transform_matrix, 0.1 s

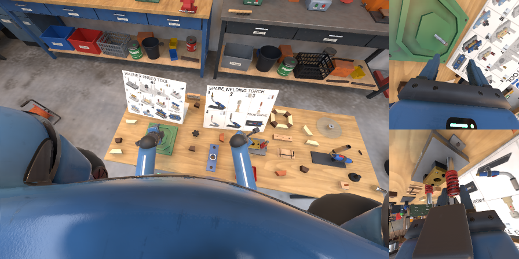R 476 -243 111, 49 -41 -77, 64 77 0, 29. L 421 282 137, 63 12 -77, 71 31 63, 65. Base. Camera 91 10 923, 43 7 -90, 17 -99 0
right matrix: -0.588 0.643 0.491 0.476 0.496 0.766 -0.409 -0.243 -0.639 0.003 -0.770 0.111; gripper: 0.029
left matrix: -0.320 0.709 0.629 0.421 0.941 0.314 0.124 0.282 -0.110 0.631 -0.768 0.137; gripper: 0.065
base: 0.000 0.000 0.000

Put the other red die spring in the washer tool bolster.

right matrix: -0.588 0.642 0.491 0.476 0.496 0.766 -0.408 -0.243 -0.639 0.004 -0.769 0.093; gripper: 0.000
